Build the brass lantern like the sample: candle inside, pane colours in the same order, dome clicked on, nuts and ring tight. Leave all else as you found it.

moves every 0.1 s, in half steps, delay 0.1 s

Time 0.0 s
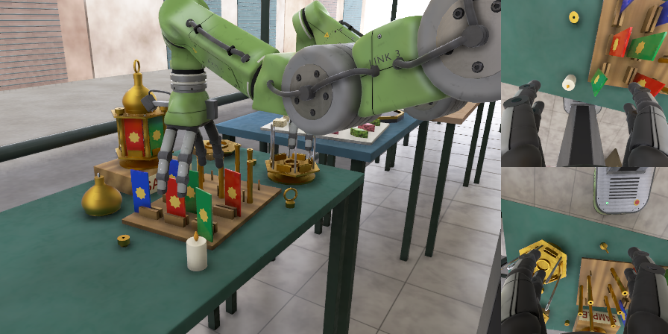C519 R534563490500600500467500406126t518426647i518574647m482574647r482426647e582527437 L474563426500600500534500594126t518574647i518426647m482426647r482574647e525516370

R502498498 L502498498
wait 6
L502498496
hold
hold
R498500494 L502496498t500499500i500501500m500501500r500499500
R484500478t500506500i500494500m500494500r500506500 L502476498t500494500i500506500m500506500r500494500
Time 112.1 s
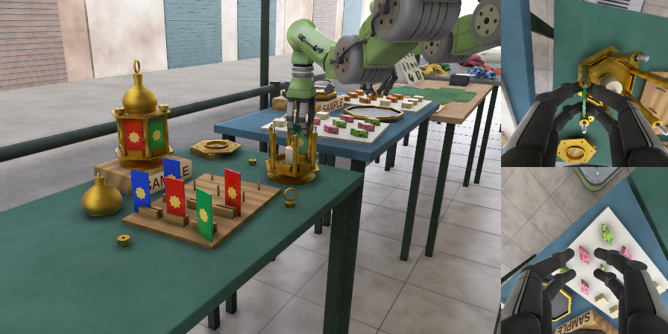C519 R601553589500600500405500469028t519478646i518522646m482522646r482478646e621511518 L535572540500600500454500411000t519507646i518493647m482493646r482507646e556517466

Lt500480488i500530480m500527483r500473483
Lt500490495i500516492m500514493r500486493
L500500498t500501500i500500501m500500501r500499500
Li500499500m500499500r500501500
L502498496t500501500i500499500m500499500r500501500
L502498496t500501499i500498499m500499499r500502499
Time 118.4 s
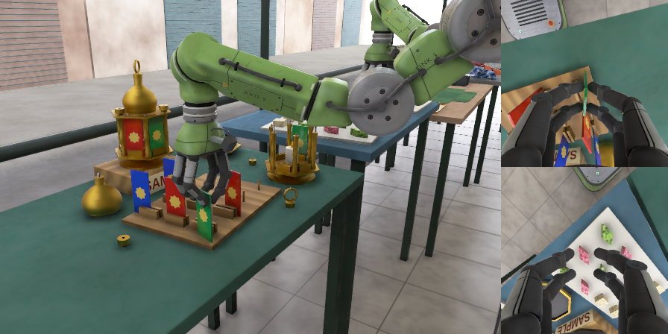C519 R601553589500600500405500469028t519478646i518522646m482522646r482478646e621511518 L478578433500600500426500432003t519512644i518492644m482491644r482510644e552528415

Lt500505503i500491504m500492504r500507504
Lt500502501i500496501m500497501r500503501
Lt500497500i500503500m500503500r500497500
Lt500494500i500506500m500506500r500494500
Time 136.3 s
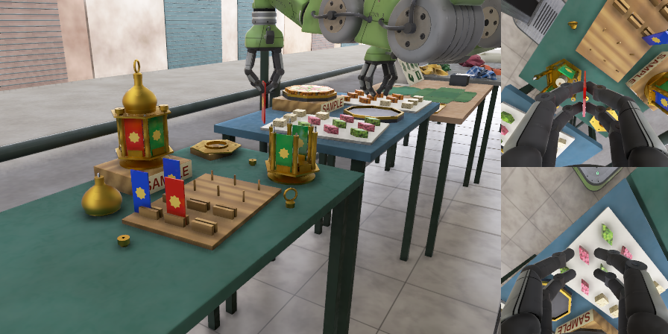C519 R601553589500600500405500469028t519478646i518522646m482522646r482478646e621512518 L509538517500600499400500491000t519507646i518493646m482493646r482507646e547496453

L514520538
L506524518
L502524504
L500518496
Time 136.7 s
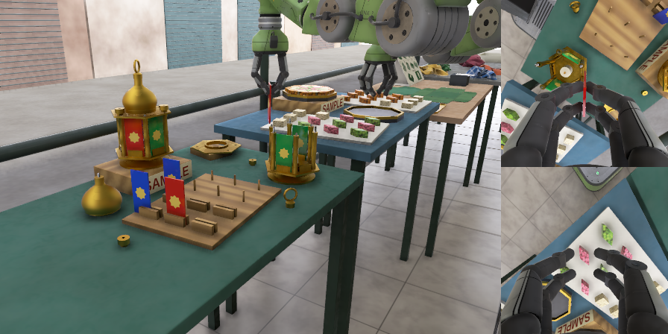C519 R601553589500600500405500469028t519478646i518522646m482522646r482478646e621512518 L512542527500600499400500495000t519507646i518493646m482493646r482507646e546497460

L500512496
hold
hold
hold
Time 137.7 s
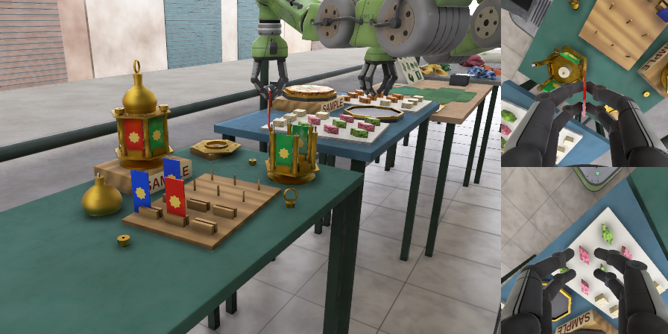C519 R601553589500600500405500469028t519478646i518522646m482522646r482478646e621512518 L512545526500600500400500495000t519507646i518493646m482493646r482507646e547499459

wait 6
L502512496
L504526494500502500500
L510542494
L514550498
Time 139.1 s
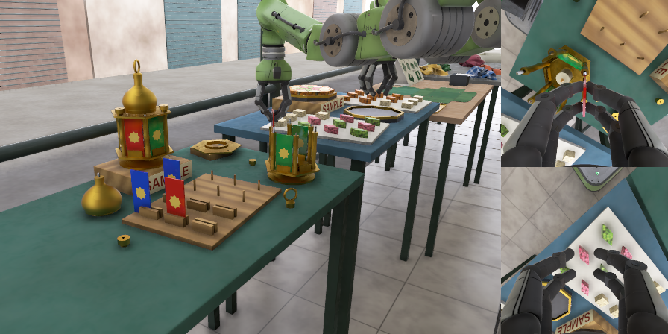C519 R601553589500600500405500469028t519478646i518522646m482522646r482478646e621512518 L515560526500600500400500496000t519507646i518493646m482493646r482507646e548507458

L500528496
L500518496
L500508496
hold
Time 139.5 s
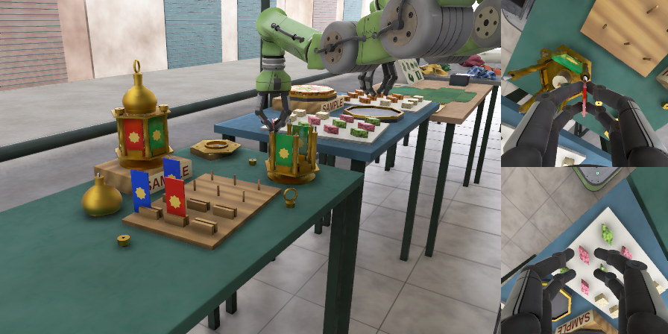C519 R601553589500600500405500469028t519478646i518522646m482522646r482478646e621512518 L515566526500600500400500496000t519507646i518493646m482493646r482507646e549510457

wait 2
L500500498
L500502498
L500506496
L502508496
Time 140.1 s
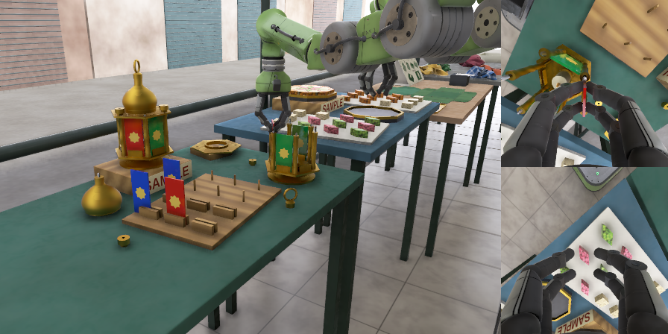C519 R601553589500600500405500469028t519478646i518522646m482522646r482478646e621512518 L514566526500600500400500496000t519507646i518493646m482493646r482507646e549511457

L502510498
L500510498
L500508496
L500510496
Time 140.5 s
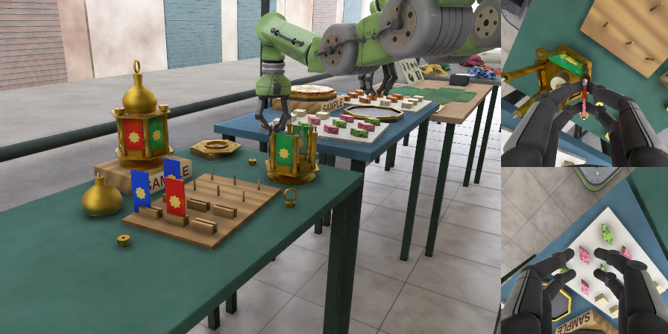C519 R601553589500600500405500469028t519478646i518522646m482522646r482478646e621512518 L515569526500600500400500496000t519507646i518493646m482493646r482507646e549511457

L500510496
L500510498
L500510498
L502506496
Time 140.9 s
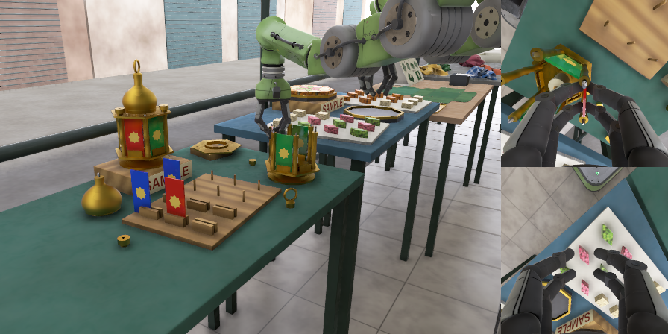C519 R601553589500600500405500469028t519478646i518522646m482522646r482478646e621512518 L514571526500600500400500496000t519507646i518493646m482493646r482507646e549512457

hold
hold
L500500498t500482490i500528483m500527484r500473484
Lt500492496i500513494m500513494r500487494
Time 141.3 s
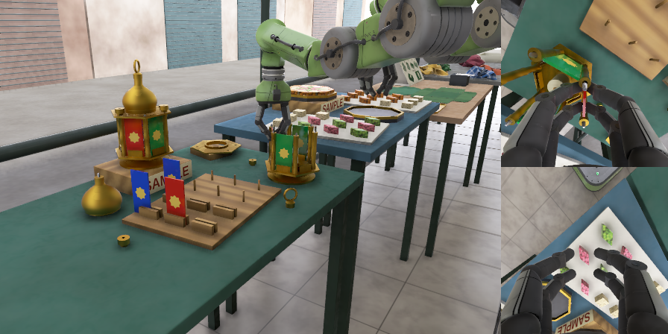C519 R601553589500600500405500469028t519478646i518522646m482522646r482478646e621512518 L515572526500600500400500496000t519507646i518493646m482493646r482507646e549513457

Lt500501500i500500501m500500501r500500501
L500496496i500499500m500499500r500501500
Lt500501500i500498500m500499500r500501500
L500496496t500501499i500498499m500498499r500501499
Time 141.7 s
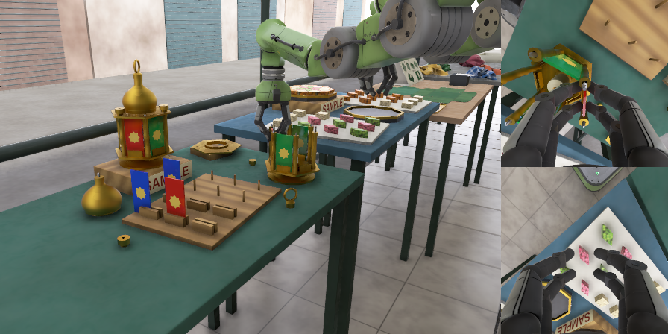C519 R601553589500600500405500469028t519478646i518522646m482522646r482478646e621512518 L514572526500600500400500496001t519509646i518491647m482491647r482509647e549513457

L500494498t500503499i500497499m500497499r500503499
L502488498t500510500i500490499m500489499r500511499
L502470498i500490500m500490500r500510500
L500448496500498500500t500507501
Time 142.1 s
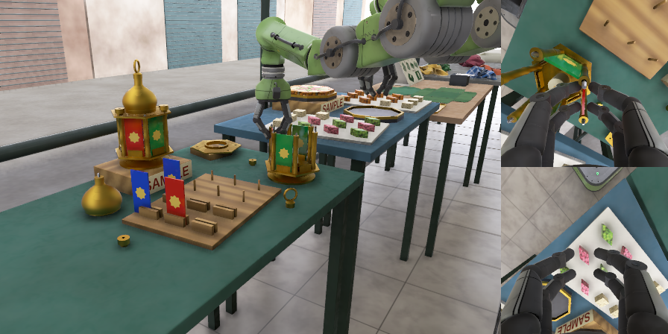C519 R601553589500600500405500469028t519478646i518522646m482522646r482478646e621512518 L514570526500600500400500496013t519515646i518486646m482485646r482514646e549512457

L492430490500492502500
L480426480500486500500
L458450464500476500500
L436480450500466500500e474490482
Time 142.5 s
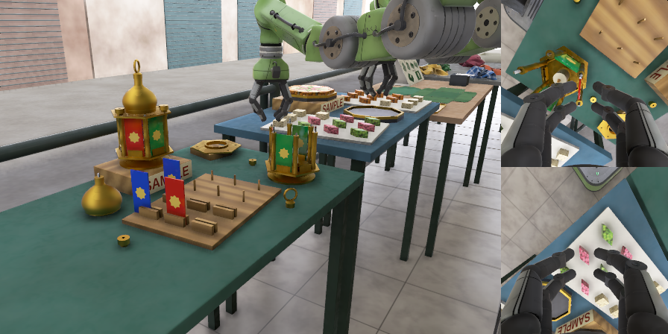C519 R601553589500600500405500469028t519478646i518522646m482522646r482478646e621512518 L511556524500600501401500488023t519520646i518480646m482480646r482519646e548508456

L426500440498462500500e470498478
L424504438498462500500e470502478
L426508440500462500500e470506478
L426506440500462500500
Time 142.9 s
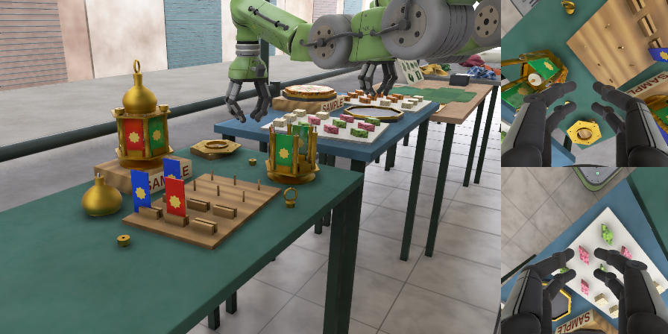C519 R601553589500600500405500469028t519478646i518522646m482522646r482478646e621512518 L496556512500600500408500462023t519520646i518480646m482480646r482519646e542507451

L426506440500462500500
L426506440500464500500
L426506440500464502500
L426508440500462502500
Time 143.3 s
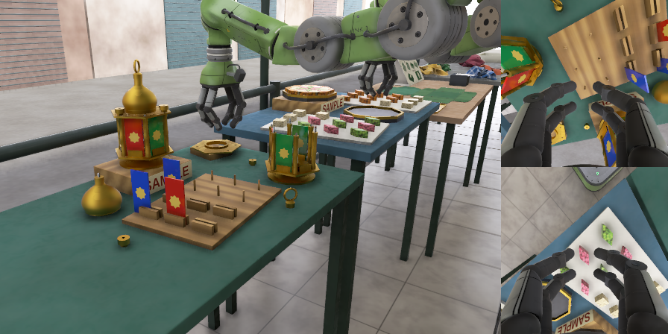C519 R601553589500600500405500469028t519478646i518522646m482522646r482478646e621512518 L480558500500600500422501438023t519520646i518480646m482480646r482519646e535508447

L424506440500462500500
L426506440500464500500
L430508444500466502500
L440512450498468502500
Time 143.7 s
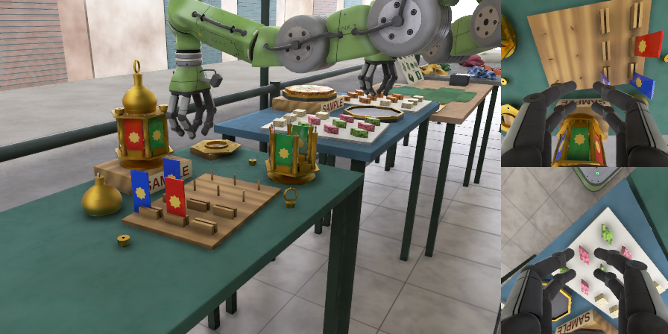C519 R601553589500600500405500469028t519478646i518522646m482522646r482478646e621512518 L464560487500600501441501419023t519520646i518480646m482480646r482519646e527508443

L454520460498476502500
L468530472500486500500
L484530484
L494524492
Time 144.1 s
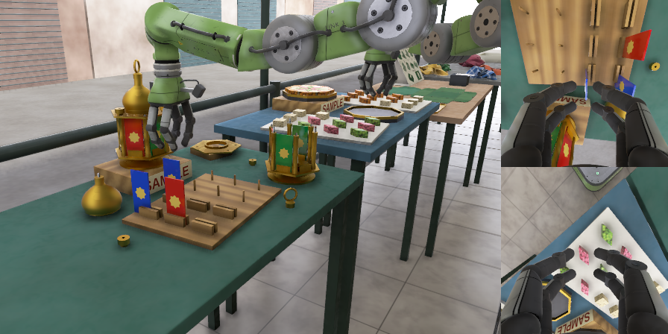C519 R601553589500600500405500469028t519478646i518522646m482522646r482478646e621512518 L455565480501600500454500411023t519520646i518480646m482480646r482519646e521508440

L500516496500500502500
L502508498
hold
hold
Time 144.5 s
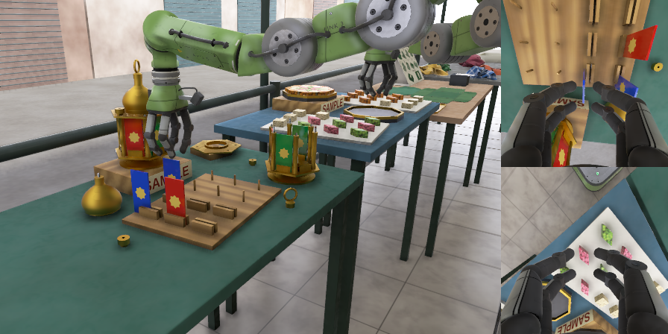C519 R601553589500600500405500469028t519478646i518522646m482522646r482478646e621512518 L454568480500600500455500411023t519520646i518480646m482480646r482519646e521509440

hold
hold
L502500498
L502500500
hold
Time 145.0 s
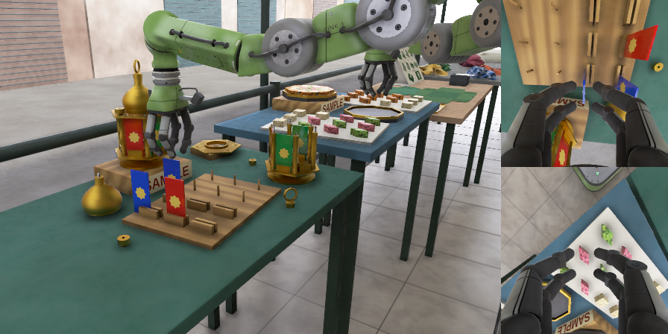C519 R601553589500600500405500469028t519478646i518522646m482522646r482478646e621512518 L454568480500600500454500411023t519520646i518480646m482480646r482519646e521509440

hold
hold
hold
hold
hold
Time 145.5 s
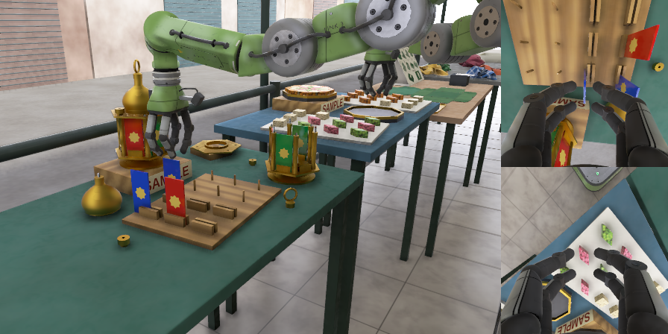C519 R601553589500600500405500469028t519478646i518522646m482522646r482478646e621512518 L454569480500600500454500411023t519520646i518480646m482480646r482519646e521509440

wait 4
L500518498t500496500i500504500m500504500r500496500
L496536500500498500500
L498538500t500496500m500504500
L500528498t500498499i500504499m500504499r500497499
